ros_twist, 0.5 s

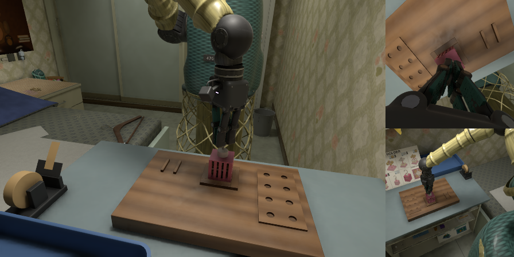R 695 163 156, 0 1 -100, -70 -71 0, 4. Camera 1222 244 417, -87 -27 -41, -30 95 2

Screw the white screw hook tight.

twist: {linear: {x: -0.001, y: -0.001, z: -0.001}, angular: {x: -0.01, y: 0.00, z: -1.92}}
gripper: {position: 0.000}
